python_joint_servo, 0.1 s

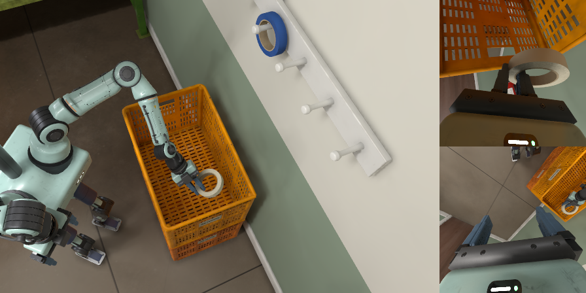R joints -55 2 -26 72 -21 110 21, 286 -174 1257, 0 0 -100, 0 100 0, 94. L joints 53 53 53 112 -138 27 44, 506 223 806, 69 -18 -71, 57 73 37, 21. Torso joints 321. Camera 664 -239 2237, -9 42 -90, 94 35 6
right.servo_j([-0.954, 0.030, -0.447, 1.253, -0.364, 1.920, 0.374])
right.gripper.move(0.094)
left.servo_j([0.933, 0.917, 0.925, 1.946, -2.409, 0.473, 0.774])
left.gripper.move(0.021)
torso.move(0.321)

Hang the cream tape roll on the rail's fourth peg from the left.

left.servo_j([0.961, 0.829, 1.046, 2.020, -2.486, 0.565, 0.813])
left.gripper.move(0.000)
